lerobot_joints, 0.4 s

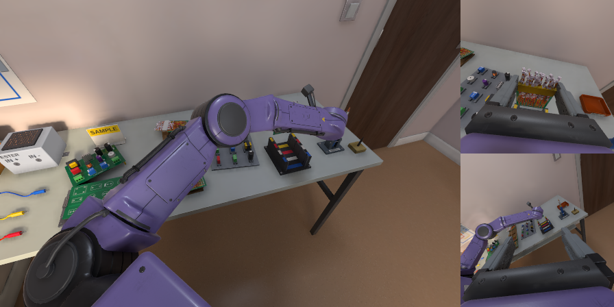R joints 152 96 78 135 -42 -68 -136, 385 -206 445, 65 68 -35, 61 -74 -30, 94. L joints 109 1 40 53 -84 -92 -43, 745 228 189, 56 73 -40, 79 -61 1, 74. Torso joints 692. Base. Head 35 46. Camera 116 46 609, 57 40 -72, 57 -82 0
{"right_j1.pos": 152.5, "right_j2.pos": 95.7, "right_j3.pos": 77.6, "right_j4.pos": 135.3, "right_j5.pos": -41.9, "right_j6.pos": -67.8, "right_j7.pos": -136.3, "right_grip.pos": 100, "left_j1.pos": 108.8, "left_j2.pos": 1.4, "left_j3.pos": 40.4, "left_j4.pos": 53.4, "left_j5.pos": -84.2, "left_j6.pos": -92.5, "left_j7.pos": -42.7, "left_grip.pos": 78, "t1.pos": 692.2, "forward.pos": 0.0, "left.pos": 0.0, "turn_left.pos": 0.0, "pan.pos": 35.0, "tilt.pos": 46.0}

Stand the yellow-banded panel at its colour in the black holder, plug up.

{"right_j1.pos": 152.5, "right_j2.pos": 95.7, "right_j3.pos": 77.6, "right_j4.pos": 135.3, "right_j5.pos": -41.9, "right_j6.pos": -67.8, "right_j7.pos": -136.3, "right_grip.pos": 100, "left_j1.pos": 107.7, "left_j2.pos": 0.8, "left_j3.pos": 39.9, "left_j4.pos": 52.4, "left_j5.pos": -84.9, "left_j6.pos": -91.7, "left_j7.pos": -43.3, "left_grip.pos": 73, "t1.pos": 692.2, "forward.pos": 0.0, "left.pos": 0.0, "turn_left.pos": 0.0, "pan.pos": 34.9, "tilt.pos": 46.0}
